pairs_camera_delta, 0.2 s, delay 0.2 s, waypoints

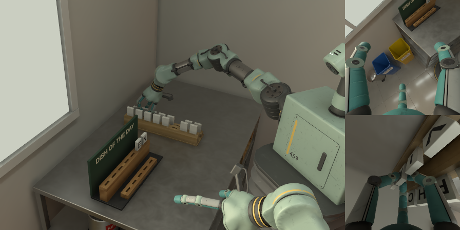R -137 -25 1733, -42 67 61, -39 48 -79, 15, tips 0 -15 147, 12 8 146, -13 9 146. L 76 230 813, -62 25 75, 61 -44 66, 142, tips 0 82 147, 71 -41 147, -71 -41 147. Base. Camera 991, 6 -84 -54

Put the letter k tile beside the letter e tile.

R: position x=+2 y=-30 z=-18 rotation rx=-0.6 ry=+4.5 rz=+2.2 grip=-14 thumb thumb_x=+0 thumb_y=+5 thumb_z=-2 index index_x=-2 index_y=-5 index_z=-3 middle middle_x=+3 middle_y=-4 middle_z=-2 | L: position x=+1 y=+0 z=+0 rotation rx=+0.1 ry=+0.0 rz=+0.1 | base forward=+0 left=+0 turn_left=+0.0
